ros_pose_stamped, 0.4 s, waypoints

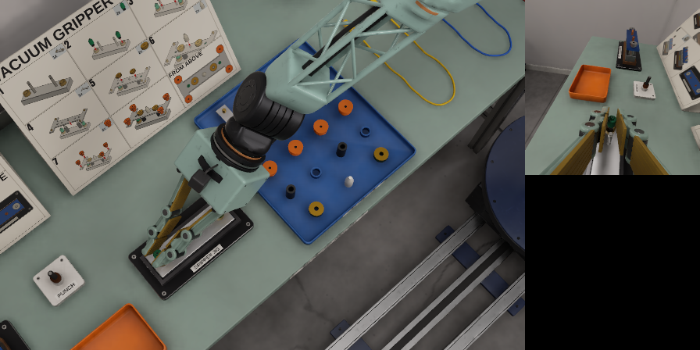R 1033 -421 93, 73 -1 -68, -1 -100 0, 15. Base. Camera 1113 -64 1301, -24 -27 -93, -75 66 0
pose: {position: {x: 1.0325, y: -0.4210, z: 0.0927}, orientation: {x: 0.916, y: -0.004, z: 0.400, w: 0.003}}
gripper: {position: 0.0154}
base: {forward: 0.0000, left: 0.0000, turn_left: 0.000}

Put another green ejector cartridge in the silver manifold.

pose: {position: {x: 1.0324, y: -0.4213, z: 0.0750}, orientation: {x: 0.917, y: -0.004, z: 0.400, w: 0.004}}
gripper: {position: 0.0000}
base: {forward: 0.0001, left: -0.0001, turn_left: 0.000}
